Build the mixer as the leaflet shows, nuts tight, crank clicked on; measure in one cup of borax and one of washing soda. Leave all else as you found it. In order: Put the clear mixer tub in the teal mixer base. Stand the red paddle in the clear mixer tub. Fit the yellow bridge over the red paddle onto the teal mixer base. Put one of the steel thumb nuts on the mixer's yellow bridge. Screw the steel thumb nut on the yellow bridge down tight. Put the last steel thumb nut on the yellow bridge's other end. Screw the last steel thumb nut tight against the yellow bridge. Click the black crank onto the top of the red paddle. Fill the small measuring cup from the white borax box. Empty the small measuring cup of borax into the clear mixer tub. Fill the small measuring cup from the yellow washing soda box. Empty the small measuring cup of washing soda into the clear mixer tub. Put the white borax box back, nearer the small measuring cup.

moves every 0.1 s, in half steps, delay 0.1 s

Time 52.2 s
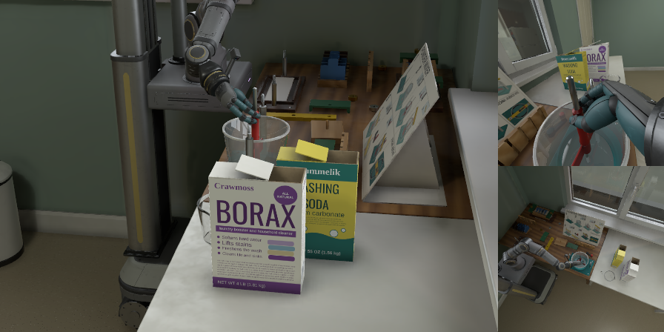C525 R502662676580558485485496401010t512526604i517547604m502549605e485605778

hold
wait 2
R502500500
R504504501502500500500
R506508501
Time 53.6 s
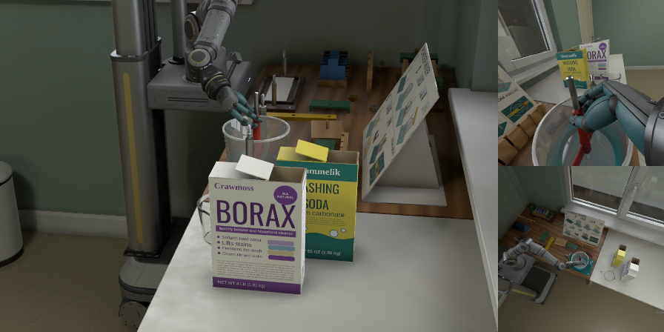C525 R503666676580558486485497401009t512526604i519546605m502549605e486606777

R500516500
R502516500
R502514500
R502514500
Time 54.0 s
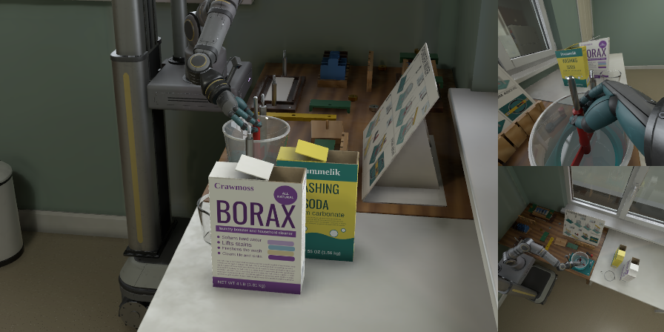C525 R503668676580558486485497401010t512526604i517546605m502549605e486607776

R500514500
R500512500
hold
hold
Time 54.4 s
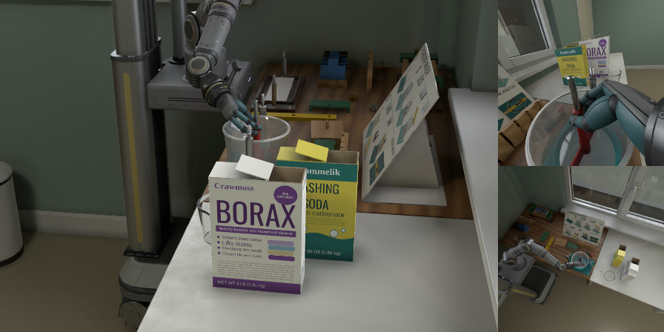C525 R502670676580558486485497401009t512526604i517546605m502549605e486608775

R502498500
hold
hold
hold
hold
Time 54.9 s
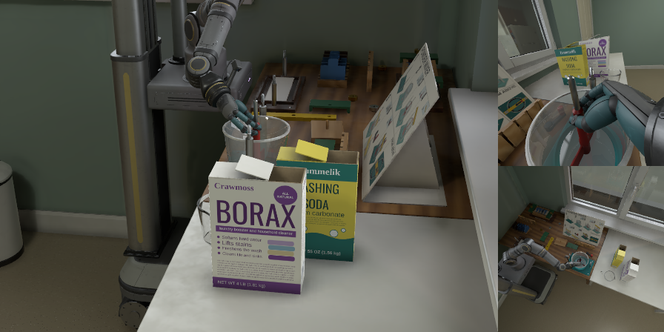C525 R502670676580558486485497401010t512526604i517546605m502549605e486608775

hold
R502500500t500511497i500495498m501494497
Rt501500500i500499500m500499500
Rt500499500i500501500m500501500
Rt500499500i500502500m500502500
Rt500499500i500502500m500502500
Rt500498500i500503500m500503500
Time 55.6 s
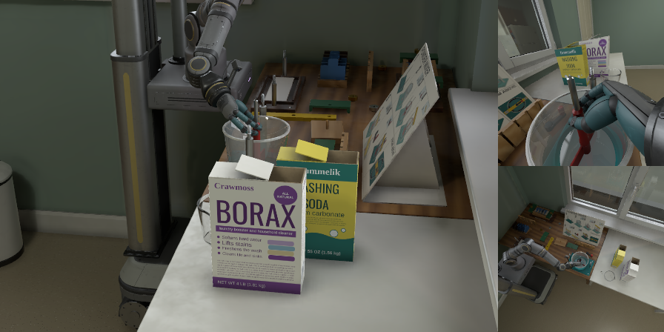C525 R503670676580558486485497401014t512523604i517548605m502551605e486608775

Rt500492500i500511500m500509500
Rt500488500i500516500m500513500
Rm501511500
Rt500496500
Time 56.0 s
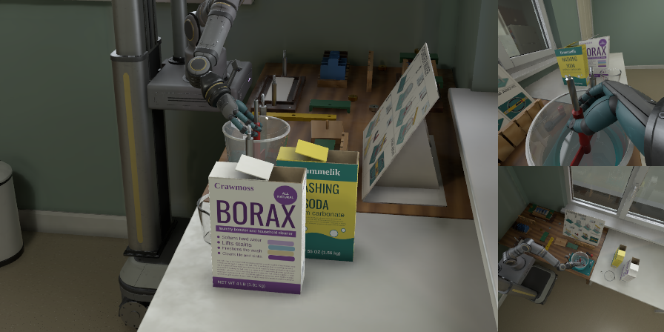C525 R503670676580558486485497401029t512517604i517558605m502559605e486608775

hold
Rt501501500
R493490503
R483476504
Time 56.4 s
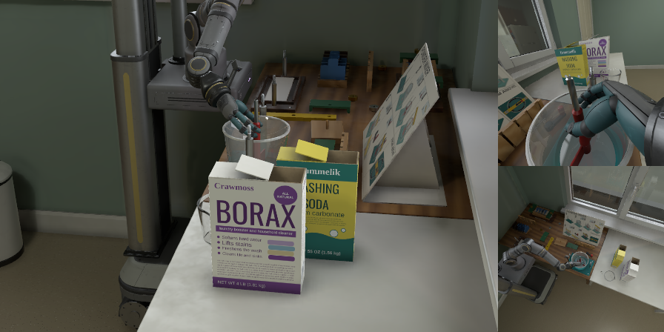C525 R503670676580558486485497401040t512513604i517565605m503566605e486608775

R470460505
R461450508
R459444507
R461444508
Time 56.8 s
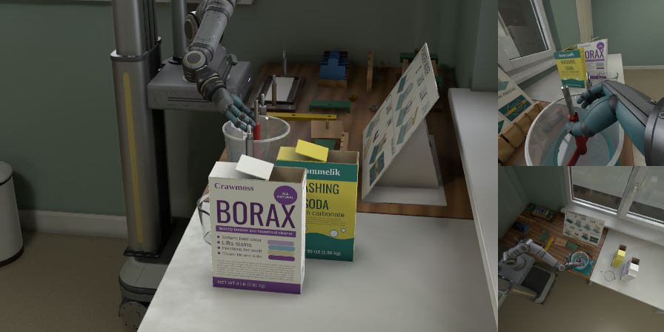C525 R498664677580558486485497401040t513513604i517565605m503566605e483605777

R468432507501500504500
R474414504502500511500
R485414505501500513500
R491438502
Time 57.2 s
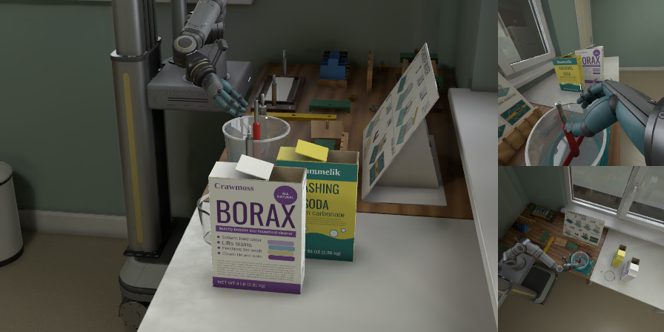C525 R493653678578561486485497401040t513513604i517565605m503566605e481600781

R498468502501500504500
hold
hold
hold
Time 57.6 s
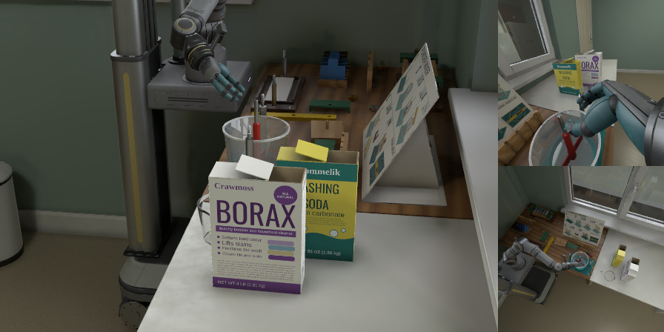C525 R492648678577563486485497401040t513513604i517565605m503566605e481599782

R502500500
B500504500
B499516500
B497533501
B496547501
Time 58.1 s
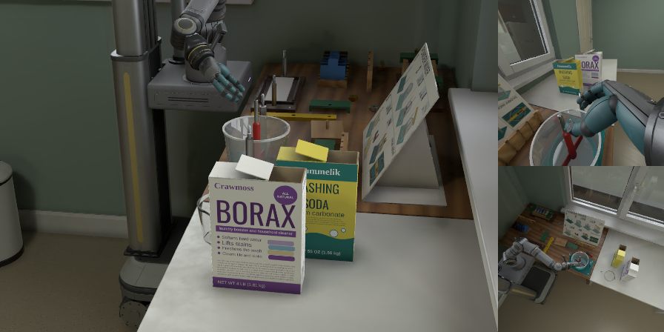C525 R492648681577563487485498401040t513513604i517565605m503566605e482599788

B496552501
B497547501
B498534501
hold
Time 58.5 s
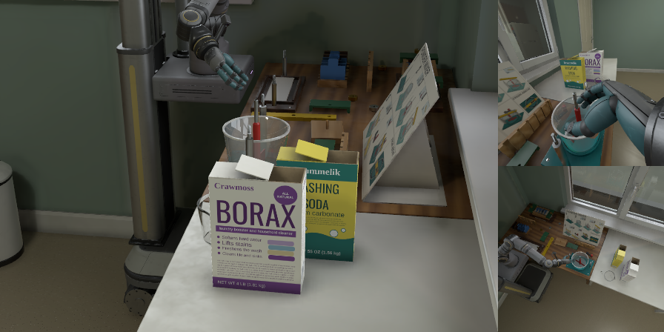C525 R495647701577563487485497401040t513513604i517565605m503566605e484599806

hold
hold
hold
hold
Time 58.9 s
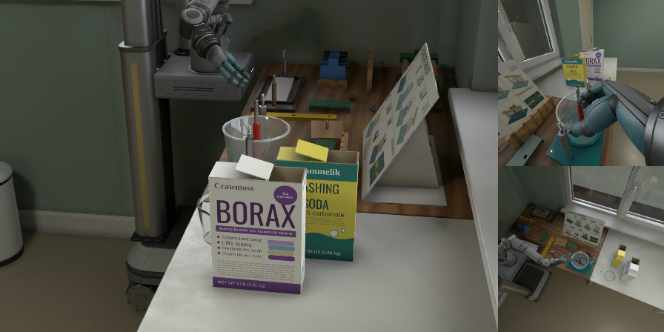C525 R495648702577563487485497401040t513513604i517565605m503566605e484599807

hold
hold
R519518535501500513500t500499500i500501500
R537536570504500526500
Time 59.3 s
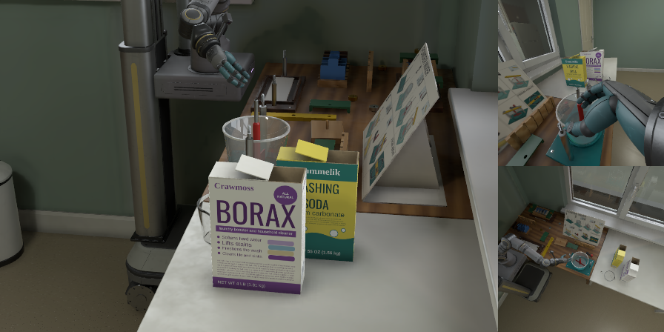C525 R495648703577563487485497401040t513513604i517565605m503566605e484599807

R555552603506500536500
R560560616507500541500
R561564619507500541500
R561564619507498541500
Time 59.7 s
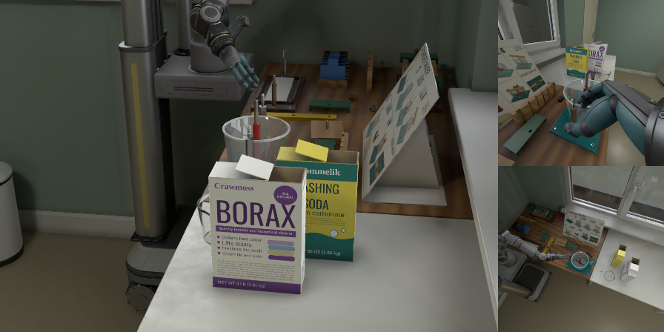C525 R503657719562577488485497401041t513512604i517566605m503566605e486590821

R561564619509498541500
R561564619509498541500
R562566617509500541500
R564566617507498541500e556504580
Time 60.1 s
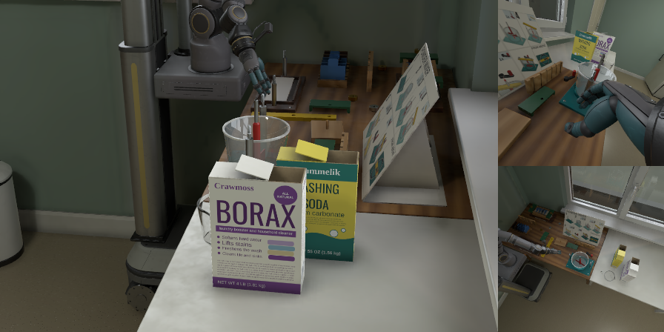C525 R512668738544589493486499401041t513512604i517566605m503566605e484585833

R564566615507498543500e601528597
R566564616507498543500e634556621
R565560618505498542500e641582639
R564558615505500540500e630606649
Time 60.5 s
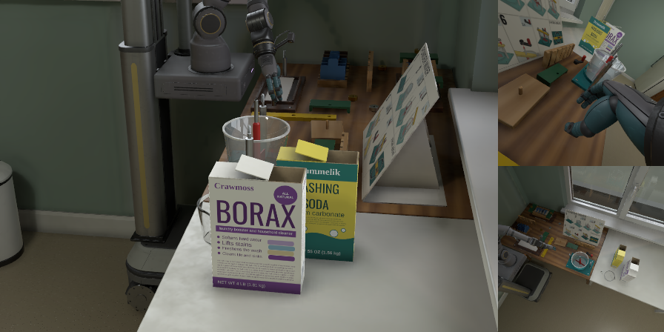C525 R521679756523597497487500401041t513512604i517566605m503566605e501591849

R561556612506500538500
R555554603506500536500
R542542577504500528500
R526528549502500519500
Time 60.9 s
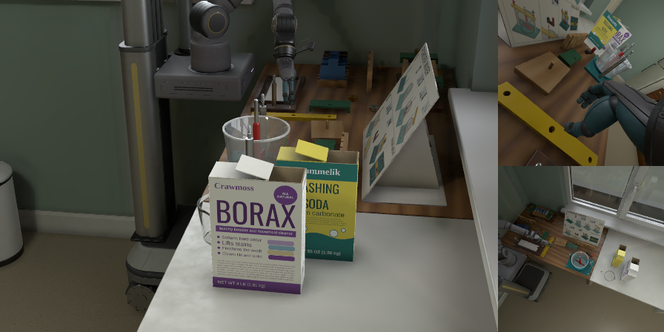C525 R529687772504600499487500401041t513512604i517566605m503566605e515609870

R513514524
hold
hold
hold
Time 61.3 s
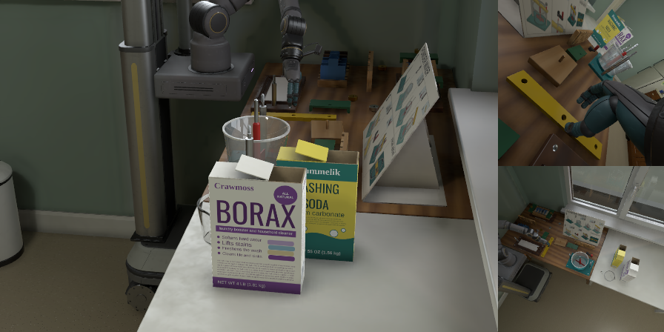C525 R530689776500600499487499401041t513512604i517566605m503566605e516612873

hold
R500530498
R500556498
R500570498502498500500
R500562498
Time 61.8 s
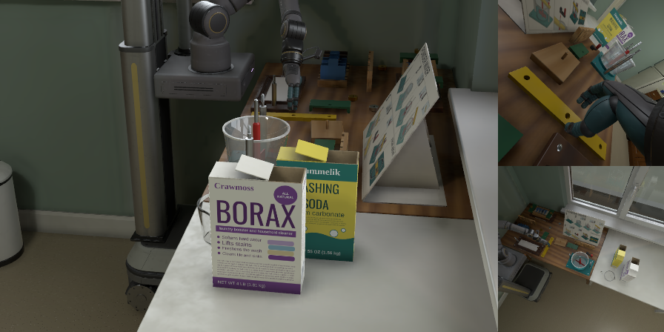C525 R530695775500600500487500401041t513512604i517566605m503566605e518613871

R500540498
hold
hold
Rt500497501
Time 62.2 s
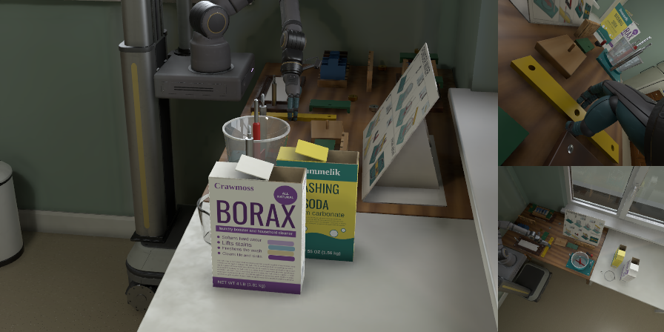C525 R530700775500600500488500401038t513515604i517566605m503566605e519614868

Rt500496501
Rt500495501
Rt500501500i500498500m500497500
Rt500505500i500495500m500495500
Rm500495500
R500500500t500504500i500496500m500495500
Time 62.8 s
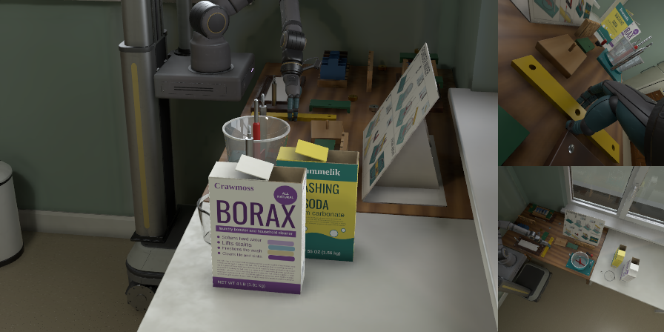C525 R530700775500600500488500401032t513518605i517563605m503562605e519614868

Rt500499500i500496500m500499500
Rt500500499i500501500
Rt501511498i500495499m500497499
Rt502522494i500489497m500493498
R500496498t502527491i500483495m500490497
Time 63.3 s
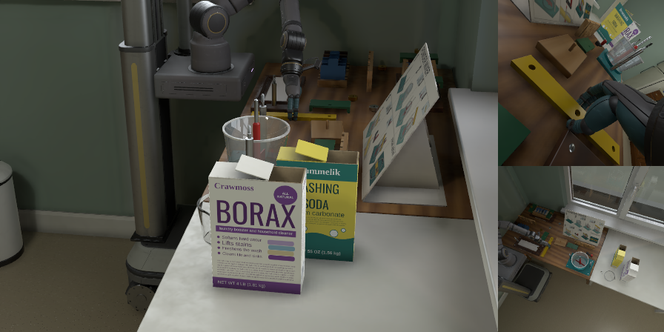C525 R530700775500600500488500401028t513520604i517561605m503561605e519614868

R500474498
R499450494500496500500i499483495m501489496
R499430479500484500500
R496422462500470500500
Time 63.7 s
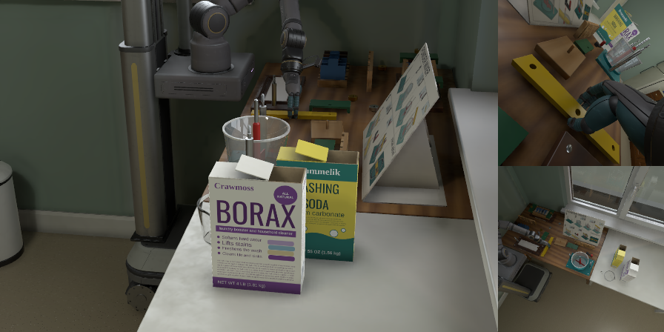C525 R530697775500600500488500401026t513521604i518560605m503560605e519613869

R492420445500458500500
R490424436500452500500
R490426434500448500500
R491428432500448500500
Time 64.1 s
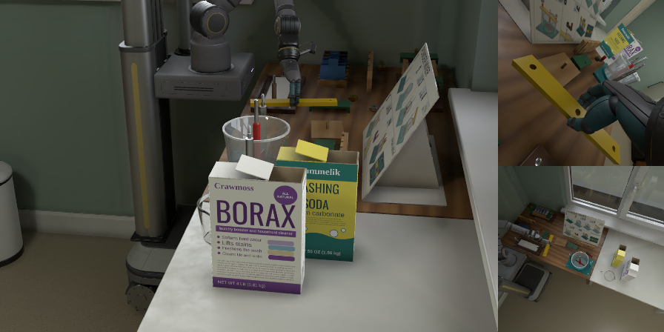C525 R529684767500600501510501400026t513521604i517560605m504560605e508597858

R491428432498448500500
R491426430498448498500
R491426432498448498500e425466425
R491424432498446498500
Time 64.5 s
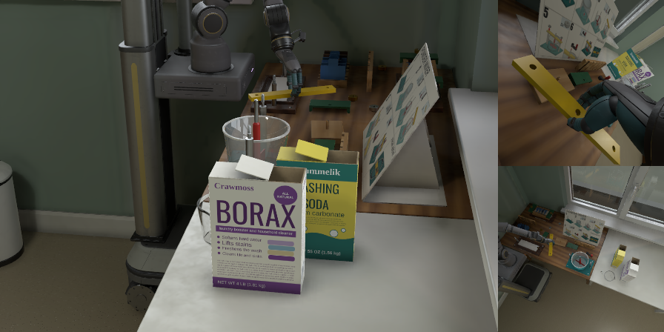C525 R528673757500600501537501407026t513521604i517560605m504560605e494587844

R491424432498446500500
R491424432498446500500
R491426432500446500500
R493428433500446500500
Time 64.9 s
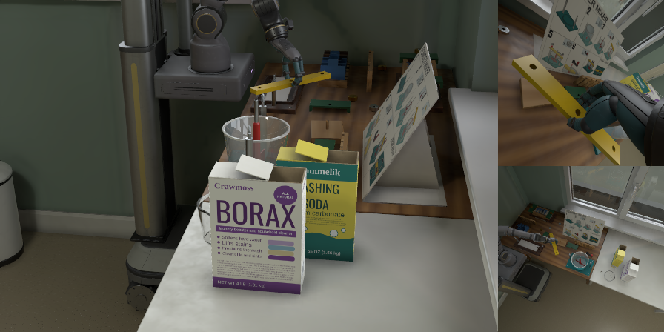C525 R527662747500600500562500421026t513521604i517560605m504560605e489587835

R493428433500446500500
R493428433500448500500
R491428432500448500500
R491430432500448500500
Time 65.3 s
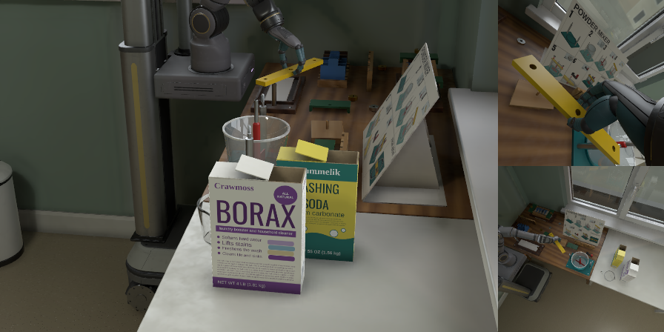C525 R526652738500600500579500439026t513521604i517560605m504560605e491590827

R493430433500446498500
R494432437500448498500
R494450455500462498500
hold
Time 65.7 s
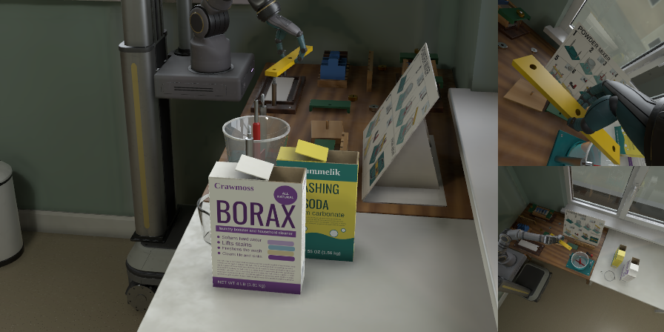C525 R524640726500600500594500467026t513521604i517560605m504560605e490601807

hold
R502494500498498500500
R502498500
hold
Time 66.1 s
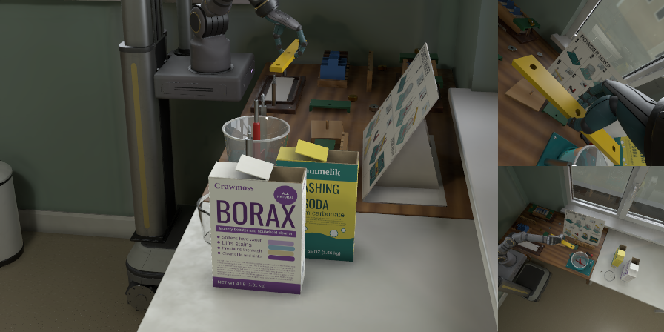C525 R524638724500600500596500473026t513521604i517560605m504560605e489603805

B500499500
B498493500
B495480500
B490465501
